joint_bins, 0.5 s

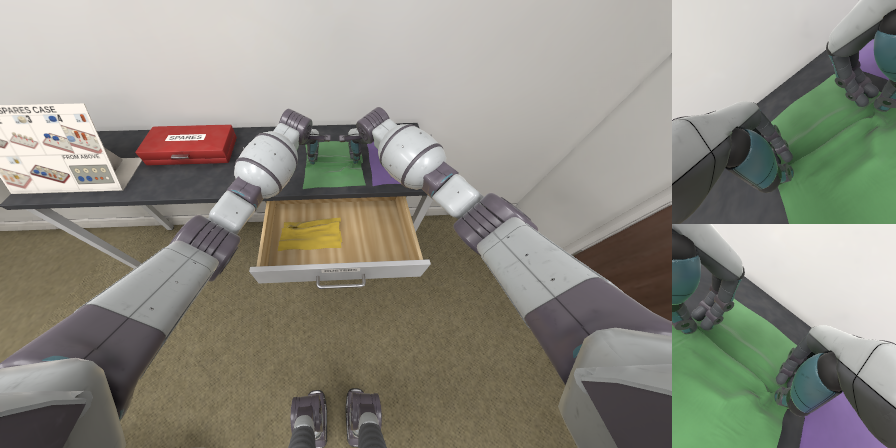R joints 70 20 -52 64 31 -58 30, 927 -110 832, 1 0 -100, 99 11 1, 7, tips 21 46 152, 30 72 154, 6 73 154. L joints 65 10 -37 62 19 -63 23, 930 67 832, 1 0 -100, -99 10 -1, 5, tips 21 -45 152, 30 -69 154, 5 -72 154. Torso joints 517. Base. Head -2 56. Camera 160 -3 1477, 56 -2 -83, -4 -100 0

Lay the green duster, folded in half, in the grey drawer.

128 128 128 128 128 128 128 28 128 127 128 128 129 128 128 129 128 128 128 128 128 128 128 128 29 128 130 128 128 125 128 128 126 128 128 128 128 128 128 128
